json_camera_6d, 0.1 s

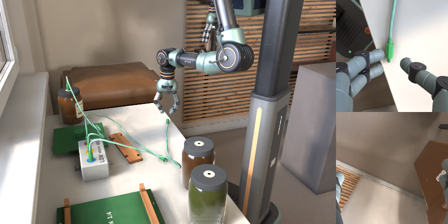R 262 -441 1781, -1 91 42, -65 32 -69, 126, tips 0 -75 146, 12 74 147, -12 74 147. L -5 -9 1300, -2 91 41, -100 -1 -3, 21, tips 0 20 145, 12 -18 147, -12 -19 147. Base. Camera 604, 1 -91 -42
{"right": {"position": [0.262, -0.441, 1.781], "rotation": [0.762, 0.276, -0.586, -0.648, 0.316, -0.693], "gripper": 0.126, "thumb": [0.000, -0.075, 0.146], "index": [0.012, 0.074, 0.147], "middle": [-0.012, 0.074, 0.147]}, "left": {"position": [-0.005, -0.009, 1.300], "rotation": [0.020, 0.414, -0.910, -1.000, -0.010, -0.027], "gripper": 0.021, "thumb": [0.000, 0.020, 0.145], "index": [0.012, -0.018, 0.147], "middle": [-0.012, -0.019, 0.147]}, "base": [0.000, 0.000, 0.000]}

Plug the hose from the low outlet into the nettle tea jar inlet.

{"right": {"position": [0.263, -0.441, 1.781], "rotation": [0.762, 0.276, -0.586, -0.648, 0.316, -0.693], "gripper": 0.126, "thumb": [0.000, -0.075, 0.146], "index": [0.012, 0.074, 0.147], "middle": [-0.012, 0.074, 0.147]}, "left": {"position": [-0.003, -0.008, 1.301], "rotation": [0.030, 0.423, -0.905, -1.000, 0.010, -0.029], "gripper": 0.021, "thumb": [0.000, 0.020, 0.145], "index": [0.012, -0.018, 0.147], "middle": [-0.012, -0.020, 0.147]}, "base": [0.000, 0.000, 0.000]}
